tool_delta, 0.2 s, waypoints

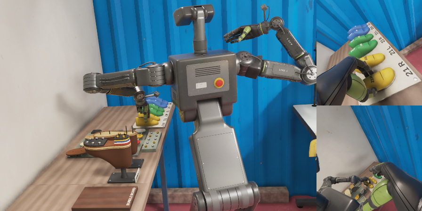R 355 209 1759, -87 40 -29, -35 -8 93, 96, tips 15 -12 123, 21 106 124, 4 106 125, -13 107 122, -28 104 102. L -131 650 1933, 0 100 1, -9 1 -100, 33, tips 14 -21 124, 24 -69 126, 6 -69 125, -10 -43 56, -22 -42 51. Base. Camera 694, -3 29 96, 100 9 0

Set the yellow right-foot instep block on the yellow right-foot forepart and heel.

R500500500500500500500t500500500 L499500499500500500504t500503500i500497500m500497500r500500500l501501501
